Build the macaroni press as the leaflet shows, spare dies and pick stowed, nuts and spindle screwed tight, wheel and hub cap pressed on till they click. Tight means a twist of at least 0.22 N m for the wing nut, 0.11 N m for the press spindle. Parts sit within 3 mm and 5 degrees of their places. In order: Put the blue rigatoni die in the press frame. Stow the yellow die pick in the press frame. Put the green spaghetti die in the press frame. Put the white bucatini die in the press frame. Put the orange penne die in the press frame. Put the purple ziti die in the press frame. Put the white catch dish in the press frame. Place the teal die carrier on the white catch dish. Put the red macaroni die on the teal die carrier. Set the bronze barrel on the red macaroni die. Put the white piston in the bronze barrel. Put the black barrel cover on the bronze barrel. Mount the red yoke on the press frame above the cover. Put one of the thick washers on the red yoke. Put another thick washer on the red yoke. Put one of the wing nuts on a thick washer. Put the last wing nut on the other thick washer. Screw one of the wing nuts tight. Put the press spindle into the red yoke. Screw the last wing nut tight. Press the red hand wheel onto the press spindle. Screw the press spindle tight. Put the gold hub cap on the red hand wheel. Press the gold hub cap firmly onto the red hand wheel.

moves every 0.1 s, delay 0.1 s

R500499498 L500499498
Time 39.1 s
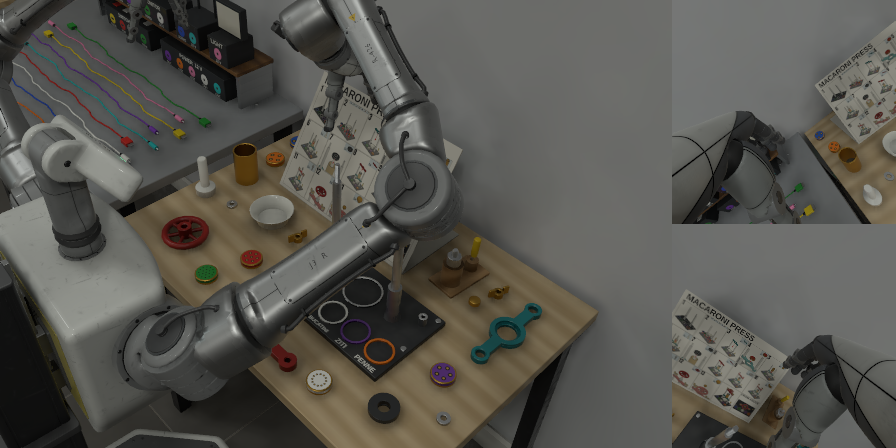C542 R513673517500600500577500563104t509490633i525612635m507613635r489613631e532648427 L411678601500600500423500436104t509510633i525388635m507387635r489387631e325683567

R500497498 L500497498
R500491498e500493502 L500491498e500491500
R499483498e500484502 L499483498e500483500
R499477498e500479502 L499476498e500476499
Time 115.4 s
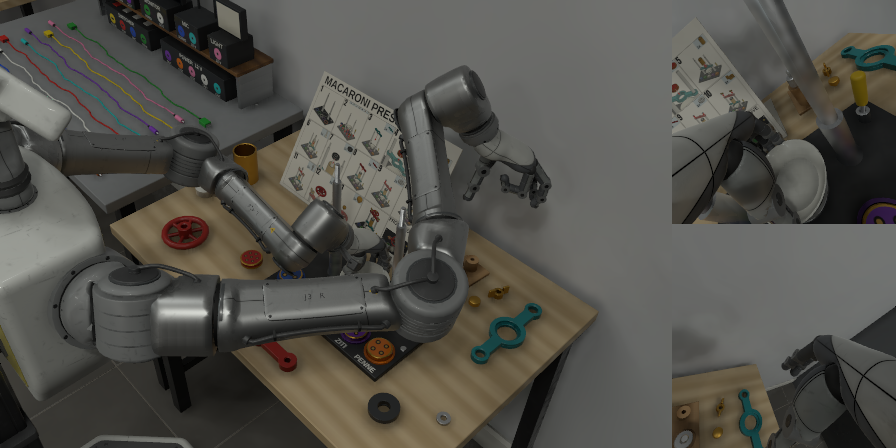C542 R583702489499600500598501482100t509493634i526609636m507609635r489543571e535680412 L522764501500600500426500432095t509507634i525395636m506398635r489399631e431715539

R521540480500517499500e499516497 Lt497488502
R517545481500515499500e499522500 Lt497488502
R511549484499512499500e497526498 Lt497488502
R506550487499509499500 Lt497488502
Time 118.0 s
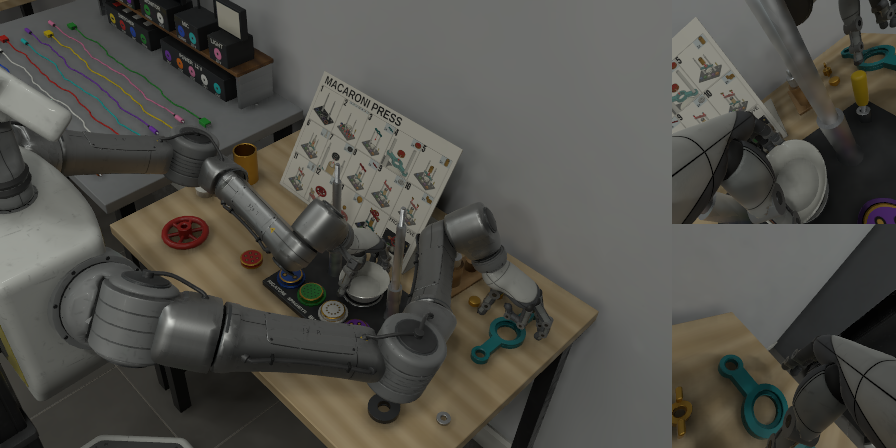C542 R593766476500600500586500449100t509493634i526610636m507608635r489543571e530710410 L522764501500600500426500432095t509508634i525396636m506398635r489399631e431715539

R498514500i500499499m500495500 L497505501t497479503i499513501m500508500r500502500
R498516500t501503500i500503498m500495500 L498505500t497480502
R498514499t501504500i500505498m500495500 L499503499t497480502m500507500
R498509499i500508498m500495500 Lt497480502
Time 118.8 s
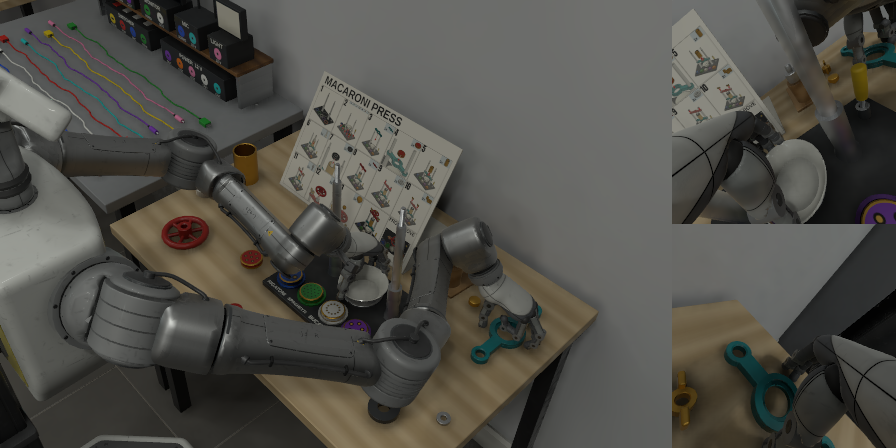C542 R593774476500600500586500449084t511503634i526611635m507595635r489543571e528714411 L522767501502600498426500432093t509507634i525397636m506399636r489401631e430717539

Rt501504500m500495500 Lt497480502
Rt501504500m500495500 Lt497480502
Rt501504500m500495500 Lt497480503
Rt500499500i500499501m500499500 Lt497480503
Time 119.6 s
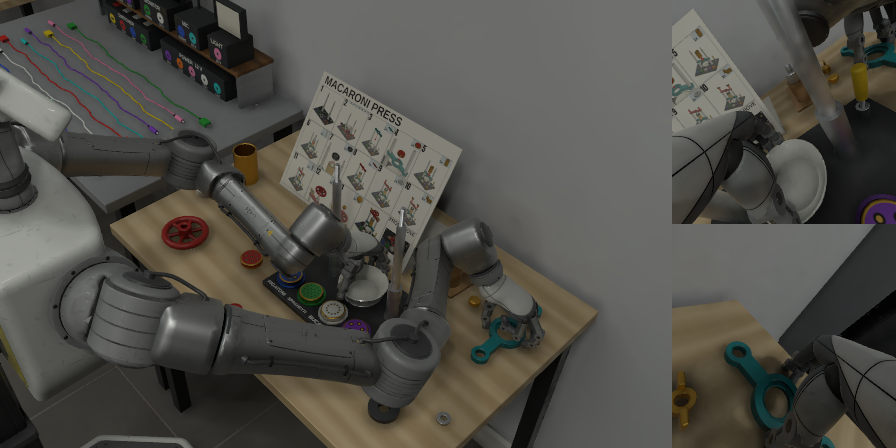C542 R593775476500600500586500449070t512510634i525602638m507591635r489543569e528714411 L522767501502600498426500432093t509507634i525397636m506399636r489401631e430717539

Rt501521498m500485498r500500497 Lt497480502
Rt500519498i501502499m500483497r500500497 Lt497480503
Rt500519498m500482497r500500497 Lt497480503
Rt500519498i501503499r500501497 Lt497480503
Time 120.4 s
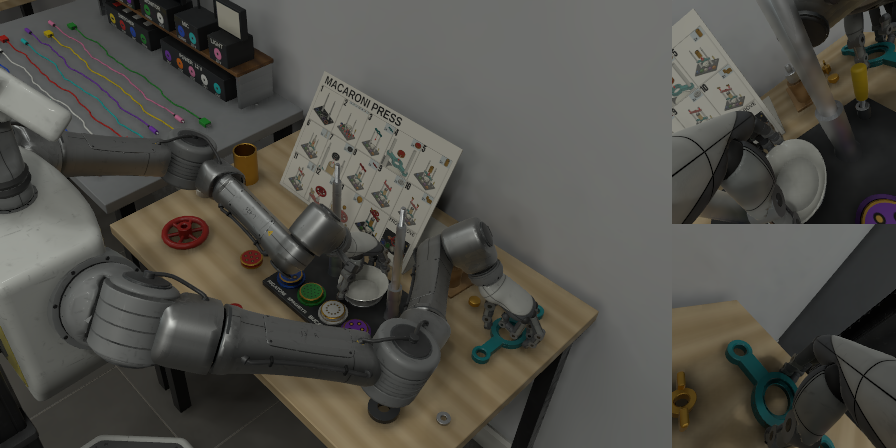C542 R593774476500600500586500449066t512512634i525597639m507592636r489545562e528714411 L522767501502600498426500432093t509507634i525397636m506399636r489401631e430717539

Rt500520498r500502499 Lt497480503
Rt500520498 Lt497480503
Rt499520498 Lt497480503
R498498500t499516498m499486498 Lt497484502i499510501m500505500
R498491500t500506500i500501500m500495500 Lt499494501i500504501m500502500
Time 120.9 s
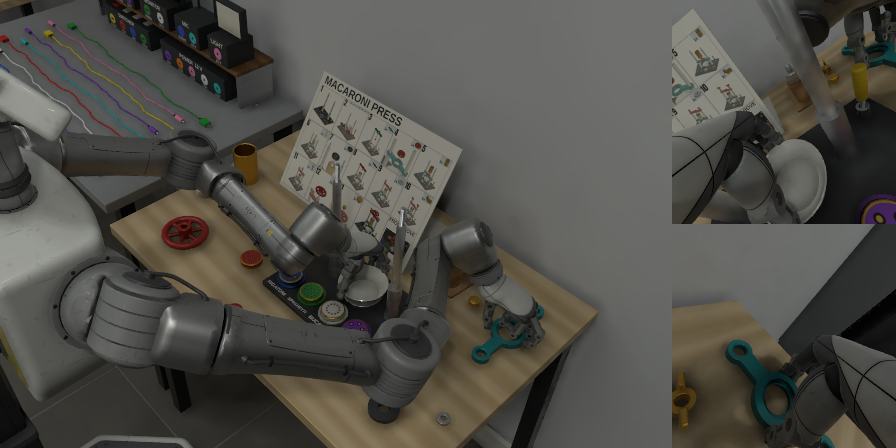C542 R593774476500600500586500449066t512512634i525597639m507592636r489547560e528714411 L522767501502600498426500432093t509508634i525397636m507399636r489401631e430717539

R499483500t500499500i500501500m501500500 L499498500t500501500i500499500m500499500
R500475500i500501500m501500500 Lr500499500
R502473501500499500500t499496500i500502500m500503500r500499501e505486503 L498497500m500499500r500498500
R511478501500497500500t498490500i500508499m499510500r500498505 L498490500t500499500i500499500m500499500
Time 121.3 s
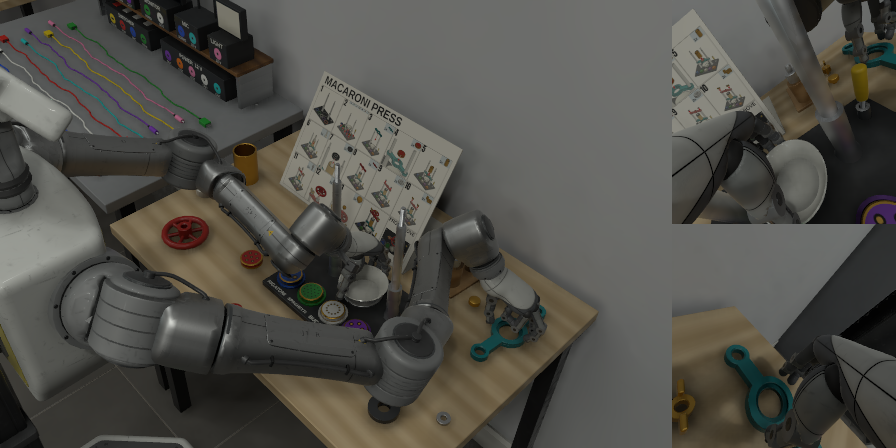C542 R593767476500600500586500449067t512512634i525598639m508592636r489547560e530709410 L522767501502600498426500432097t509510633i525395636m506398636r489401631e430717539

R518484502500496500500t498486500i500511498m499513500r500497507 L498483499t500501499i500497500m500497500r500497500
R511486500500495500500t498485499i500511497m500513499r500498507 L494479495500501500500t499506497i500492499m500491500r500492500e502490504
R498487498500494500500t498490499i500507498m500509499r500499506 L486479490500503500500t499509495i499489497m500483497r500487499e500491506
R488495497500494500500 L472481483500507500500t499508495i499491496m500486496r500484497e493496511
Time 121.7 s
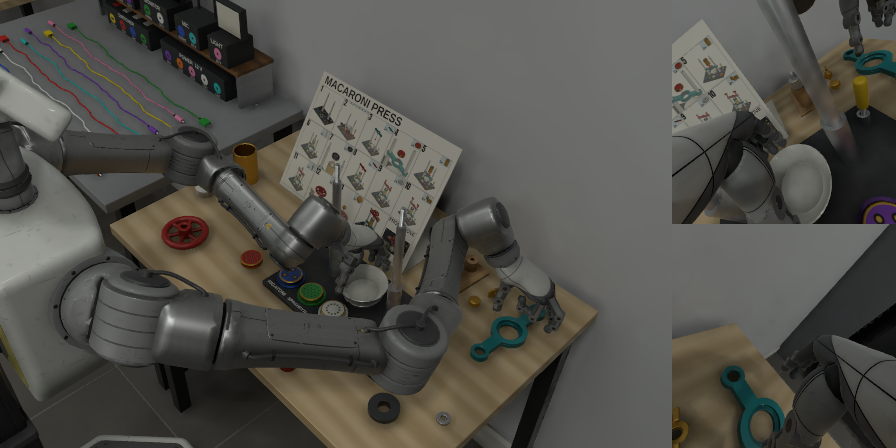C542 R599761477500600500589500455094t510496634i525608636m507606635r489544568e531705409 L520760500502600498426500433104t508513631i525389635m506391636r489394631e430714541

R483507498500495500500i501504499 L460484478500511500500t500504498m500493497e487501515
R488513499500497500500r500500501 L452489480500515501500t500500501r500495498e482502520
R495514500 L448493487500517501500t500498502e476501525
R498508501 L449495499500518501500i500499500
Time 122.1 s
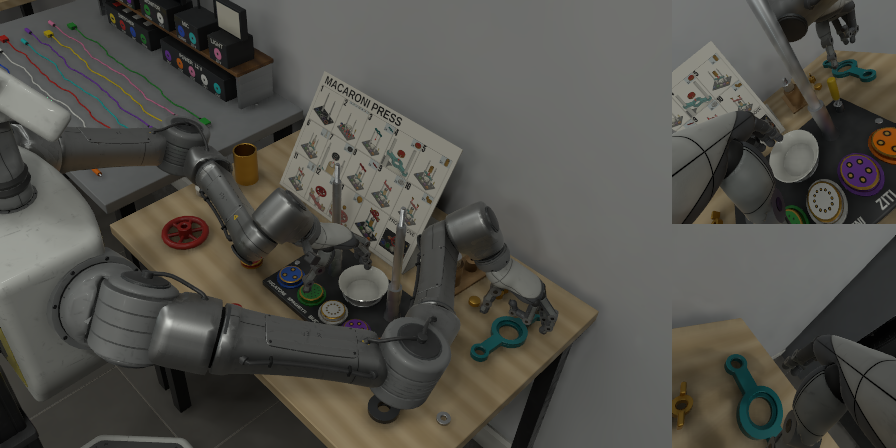C542 R594764476500600500592500460101t509493633i526611635m507609635r489543571e530708406 L503754492502600498415501447104t508518629i525382631m507381632r489381628e422714550

R498502500 L451498512500519501500
L455501525501518502500
L459502535501517502500e445488540
L464504541500515501500e440484538
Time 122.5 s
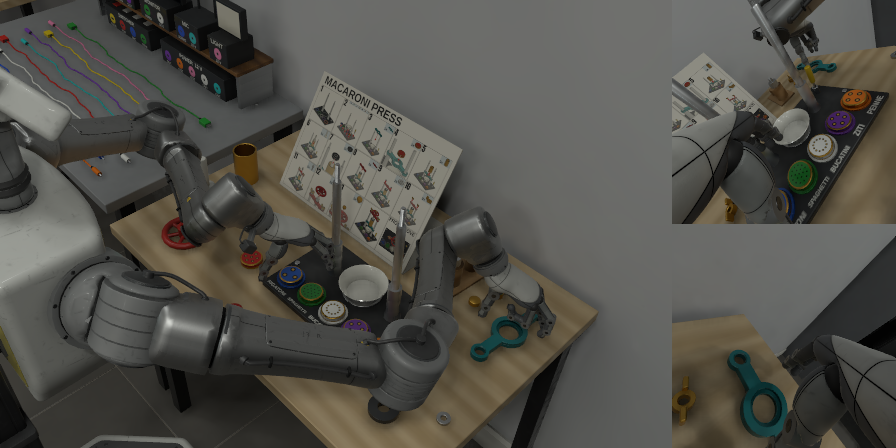C542 R594766476500600500592500460101t509493633i526612635m507609635r489543571e530708406 L483753499501600499404501472104t508516630i525381631m507381632r489381628e402712566

L468505545500514501500
L469508545500512501500
L469509543500511500500
R499499499 L470514534500509500500
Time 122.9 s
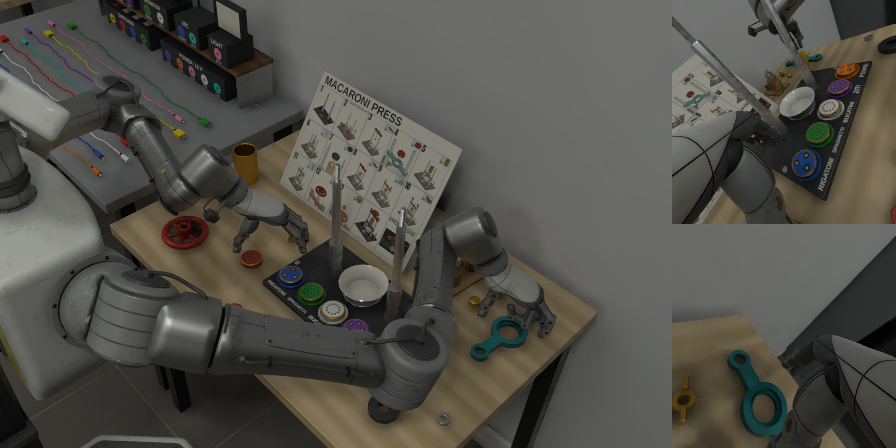C542 R594766476499600500592500460101t509493633i526612635m507609635r489543571e530708406 L470756518500600500400500492104t508516630i525381631m507381632r489381628e375705578

L473519523500506500500
L484520512500503500500
Ri500499500 L494516504
L498509500
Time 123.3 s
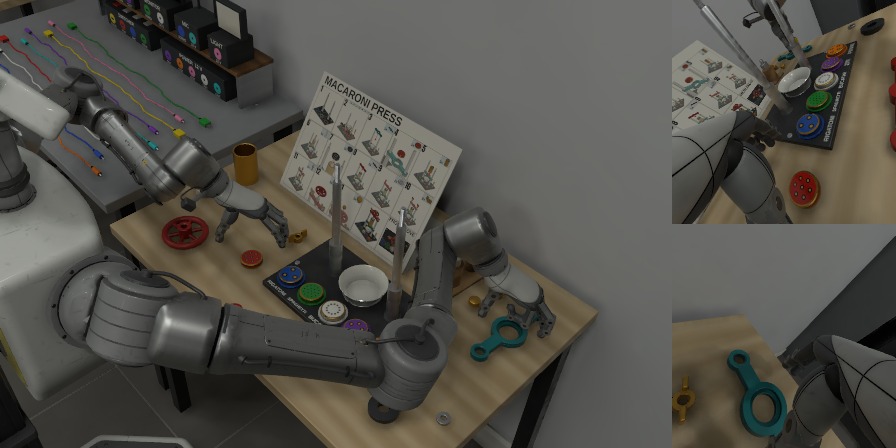C542 R594765476500600500592500460101t509493633i526612635m507609635r489543571e530708406 L461764527501600500400501500104t508516630i525382631m507381632r489381628e363707579

Ri500498500 L499503499
hold
hold
hold
Lt500499500i500501501m500501500r500501500
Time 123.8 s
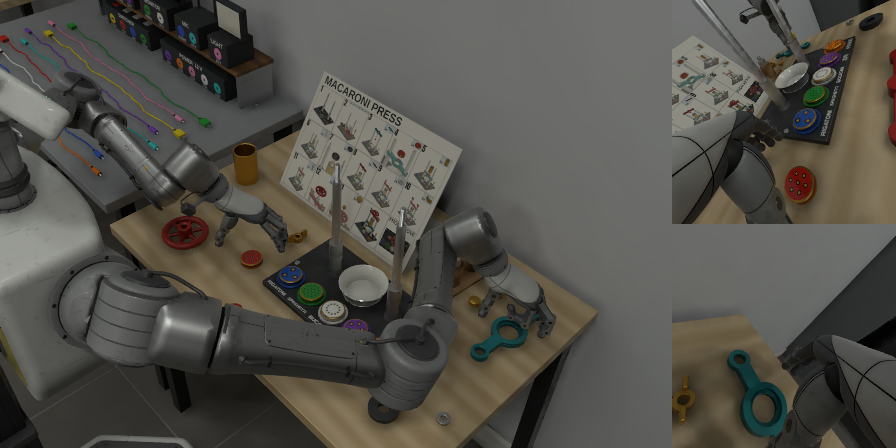C542 R594766476500600500592500460100t509493633i526609635m507609635r489543571e530708406 L461766527500600500400500500104t508516630i525381631m507381632r489381628e363708579

Lt500498501i501503502m500502501r499519502
Lt500496502i501505503m500504502r498554491
Lt501495503i501505503m500505503r500571459
Lm500504502r501550447
Lr502519455
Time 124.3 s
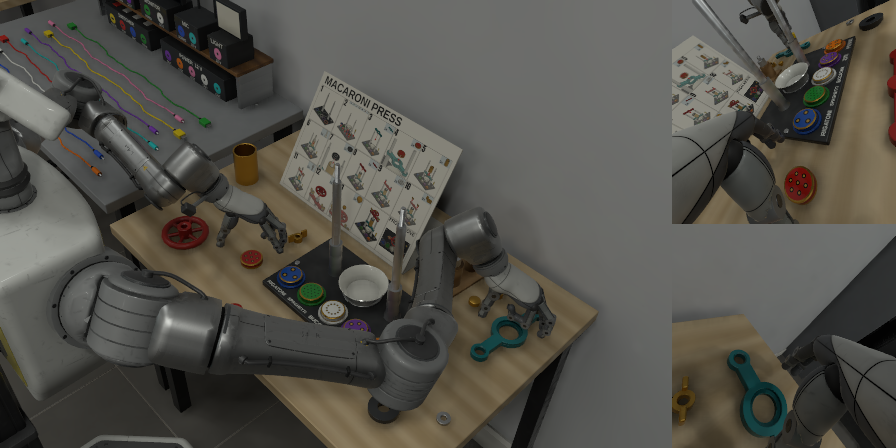C542 R594766476500600500592500460100t509493633i526609635m507609635r489543571e530708406 L461766527500600500400500500104t508512632i526387635m506386635r488449603e363708579

Lr501502480
hold
R499499500t500502500i500498500m500498500 Lt501496501i500504501m500502500
R499502501500501499500t501506500i500495500m500494500 Lt501493501i500507501m500505500
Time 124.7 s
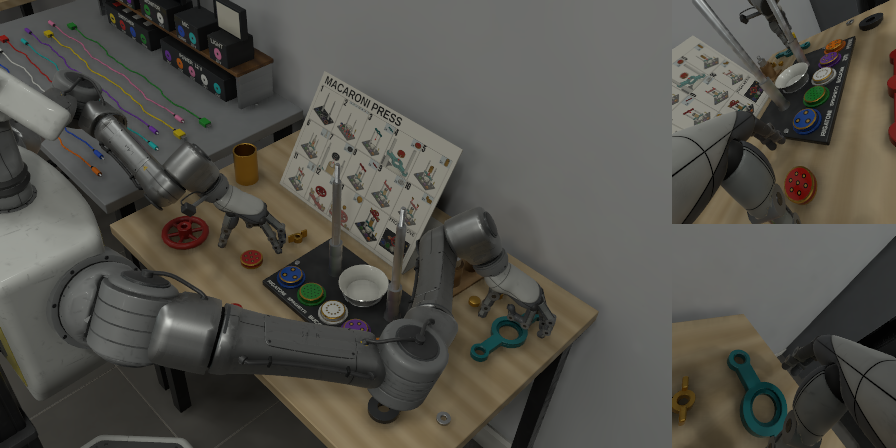C542 R594766476500600500592500460100t509493633i526609635m507609635r489543571e530708406 L461766527500600500400500500104t509510633i526388635m506387635r489456572e363708579

R499507501500503499500i500495500 L499499500t502490500i500510500m500508500
R499514501500504500500t501505500i500495500m500494500 Lt502490500i500510500m500510500
R499518501t501506500i500495500m500494500 Lt501496500i500504500m500511500
R499515500t501506500i500495500m500495500 Lt501496500i500504500m500505500
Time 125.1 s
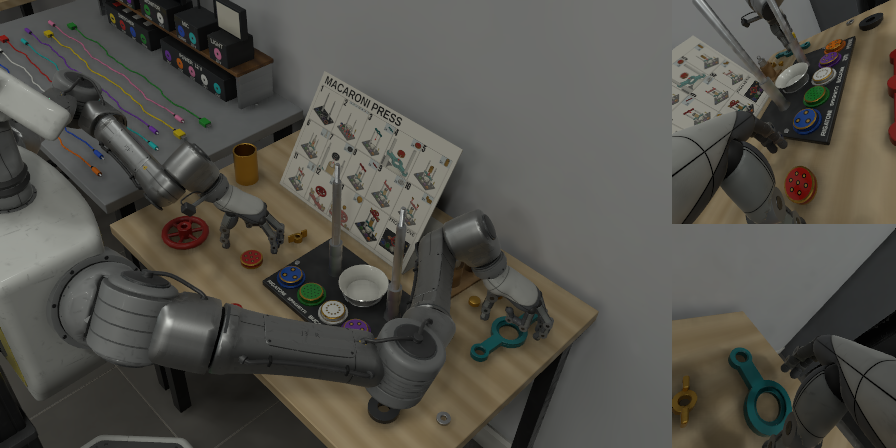C542 R594770477500600500590500456086t510500634i526602635m507602635r489543571e529712408 L461766527500600500400500500084t511499634i526400635m506397635r489456572e363708579

R499509500t501506500i500495500m500495500 Li500501500m501500500
R499503499t501506500i500495500m500495500 Lt500490500i500505500m500502500r500500498
Rt501506500i500495500m500495500 Lt500498500i500501500m500501500r500500499
R499499499t501505500i500495500m500495500 Lt500501500m500502500
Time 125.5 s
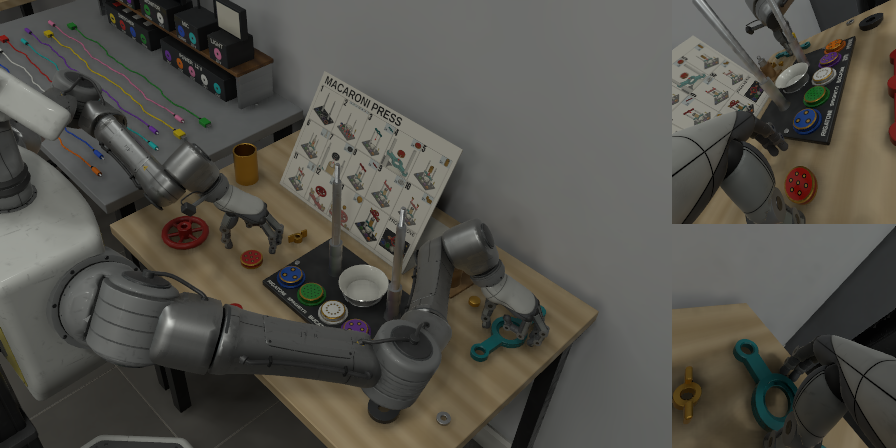C542 R594774477500600500590500456072t512508634i526596635m507595635r489543571e528713409 L461766527500600500400500500074t512492634i526403636m507401635r489456571e363708579

Rt500501500i500495500m500495500 Lr500500501
Ri500495500m500495500 Li500499500
Rt500503500i500499500m500499500
Rt501513500i500496500m500497500r500500498
Rt501521499i499492500m500493499r500500497
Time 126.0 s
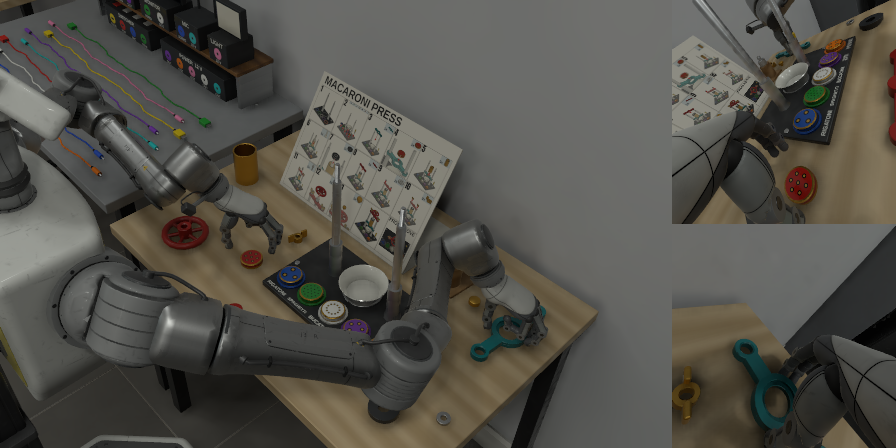C542 R594774477500600500590500456067t512509634i526592635m507591635r489543571e528713409 L461766527500600500400500500077t511495634i526403636m507402635r489456572e363708579

Rt502524498i499489500m500490499r500500497
Rt501524497i499488499m500489498r500500497
Rt501523497r500500497
Rt501523497r500500497
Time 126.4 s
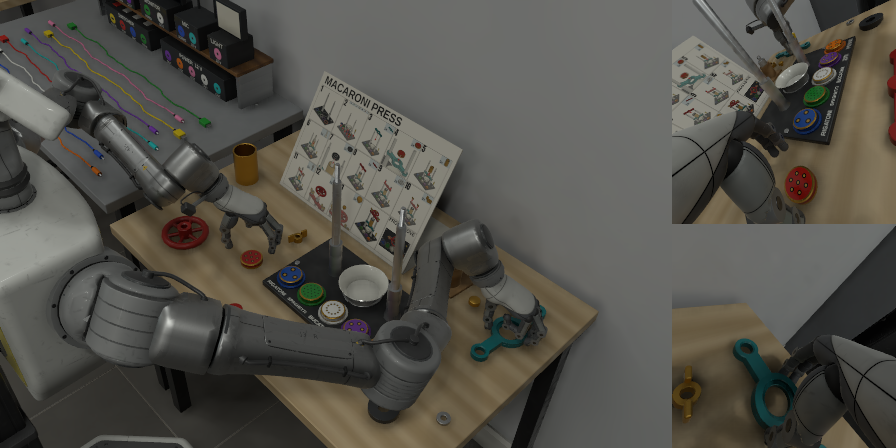C542 R594774477500600500590500456064t512511634i526591635m507591635r489544567e528713409 L461766527500600500400500500077t511495634i526403636m507402635r489456572e363708579

R499499500t501523497r500501497
Rt501523497r500501497
Rt501523497r500501497
Rt501523497r500501497
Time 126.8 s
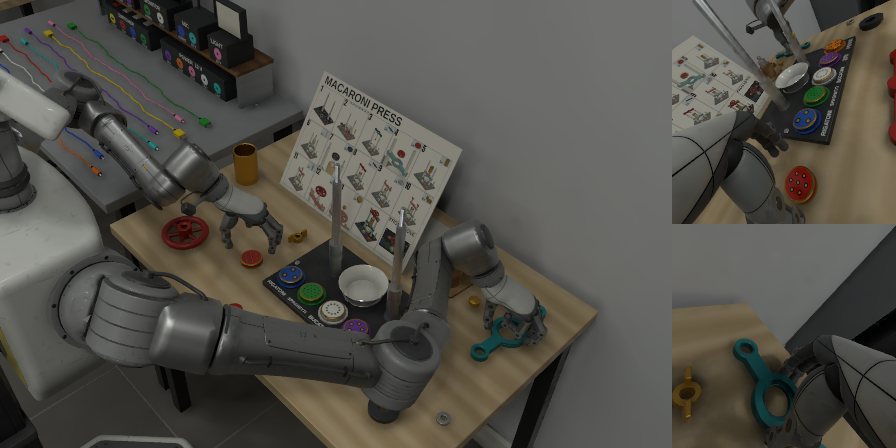C542 R594774477500600500590500456064t512511634i526591635m507591635r489544563e528713409 L461766527500600500400500500077t511495634i526403636m507402635r489456572e363708579

Rt501523497
R500500500t501523497r500501498
Rt501523497r500501499
Rt501523497
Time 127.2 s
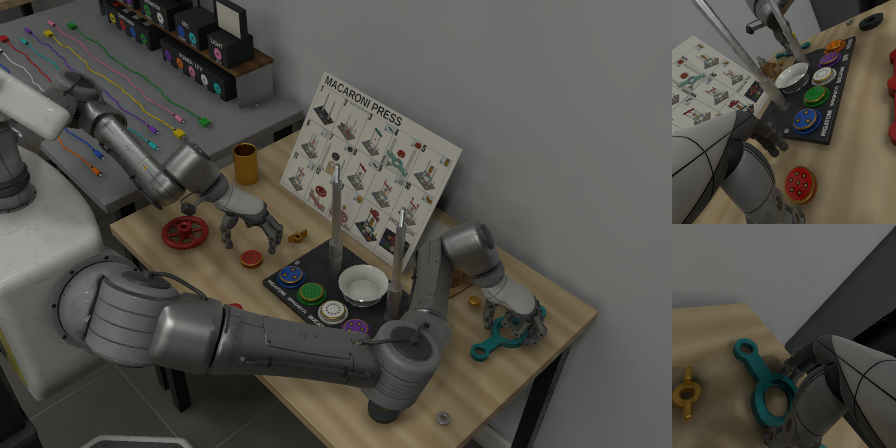C542 R594774477500600500590500456064t512511634i526591635m507591635r489546560e528713409 L461766527500600500400500500077t511495634i526403636m507402635r489456572e363708579

Rt501523497r500501500
Rt501523497
R499496499t501523497 L500501499t501496500i500503500m500503500e503497501
R499487499t501523497 L500506499t501495500i500505500m500505500
R502477499t501523497 L499512500t501495500m500505500
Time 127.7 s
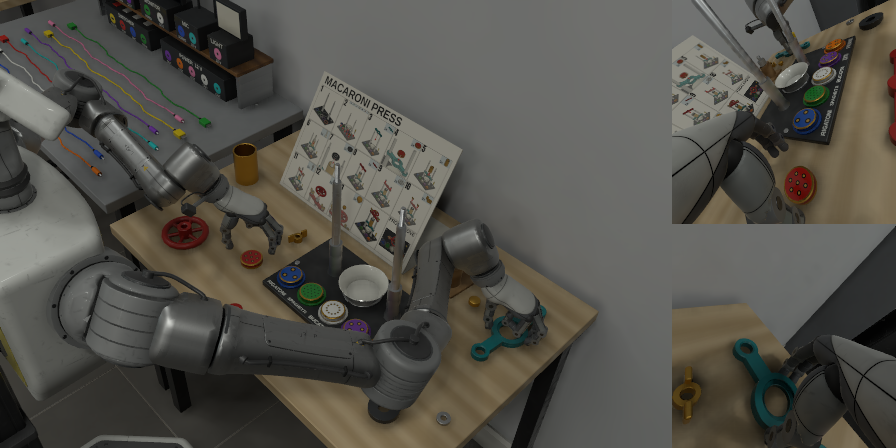C542 R594773477500600500590500456064t512511634i526591635m507591635r489547560e529713409 L461767527500600500400500500071t512492634i526405635m507405635r489456572e363707579

R507468498500497500500t501523497e506482499 L498517500t501495500i500505500m500505500
R513460497500493500500t501523497e507478496 L498517499t501495500i500505500m500505500
R519454497500488499500t501523497e508475494 L499512499t501495500i500505500m500505500
R518452499500484500500t501523497e507473491 L499506499t501496500i500505500m500505500
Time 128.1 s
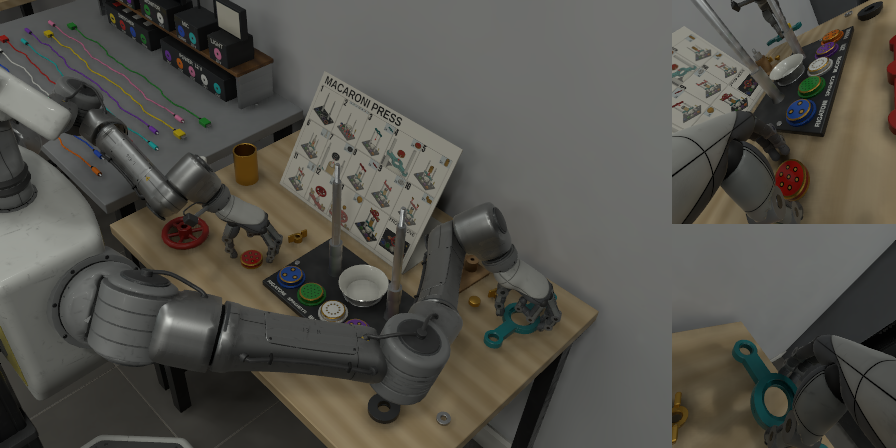C542 R600758476500600500594500466064t512511634i526591635m507591635r489547560e532704406 L461774527500600500400500500059t513486634i526411635m507411635r489456572e363712577

R512450500500482500500t501523497e507473490 L499502500t501496500i500505500m500505500
R503451503501481500500t501523497e505476487 Lt501496500i500505500m500505500
R494453506501481500500t501523497e504478488 Lt501496500i500505500m500505500
R487455508500482500500t501523497e503479490 Li500505500m500505500
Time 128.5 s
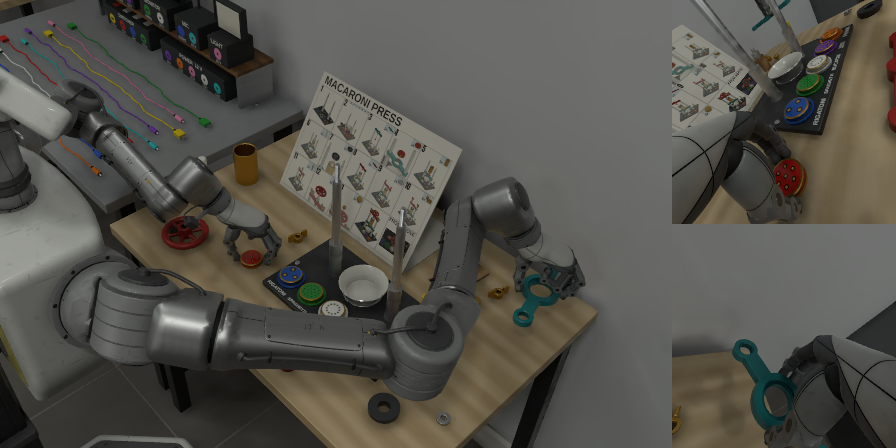C542 R602738477500600500600500493064t512511634i526591635m507591635r489547560e534693399 L461774527500600500400500500049t513482634i526417636m507417635r489456572e363713577

R480456510500482499500t501523497e502480489 Lt501497500i500505500m500505500
R475458511500481500500t501523497 Lt501497500i500505500m500505500
R470460512500481501500t501523497 Lt500501500i500506500m500499500
R465461513501482501500t501523497 Lt500497500i500502500m500501500
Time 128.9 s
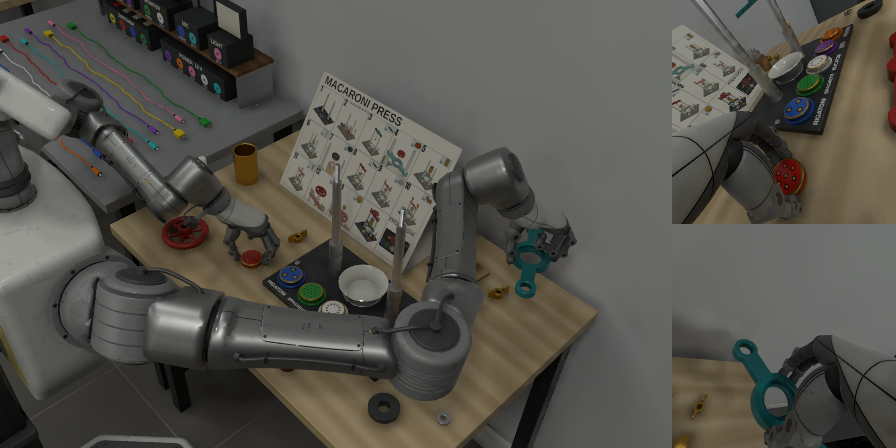C542 R593721482500600500598500521064t512511634i526591635m507591635r489547560e535684394 L461774527500600500400500500044t513481634i526421636m507420635r489456572e363712577

R461463513500482500500t501523497 Lt501488499i499505499m500505499r500500497
R458465514500481500500t501523497 Lt502479496i499508498m500510497
R456468514500481501500t501523497 Lt502478495i499510497m500510497r500500497
R454471514500482501500t501523497e501487499 Lt502477495i499512497m500512497r500500497
